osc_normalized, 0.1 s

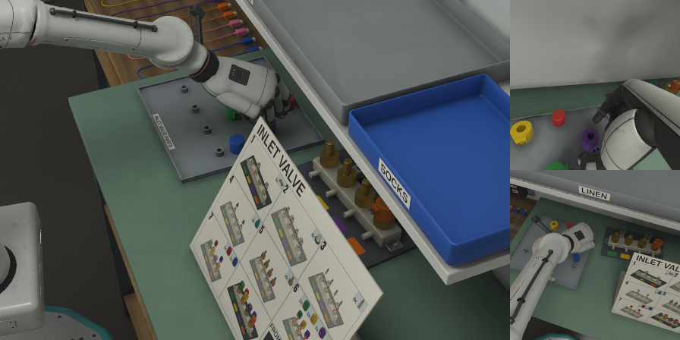R 684 188 68, 20 33 -92, 89 -46 3, 40, tips 22 24 176, 22 109 178, 9 62 105, -14 57 94, -30 55 84. Base. Camera 407 -1131 1130, 14 72 -68, 98 -22 -3

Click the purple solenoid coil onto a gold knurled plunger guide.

[-0.005, 0.002, -0.001, 0.020, -0.012, -0.135, 0.42, 0.000, 0.000, 0.000, 0.000, 0.000, 0.000, 0.000, 0.000, 0.000, 0.000, 0.000, 0.000, 0.000, 0.000, 0.000, 0.000, 0.000, 0.000]
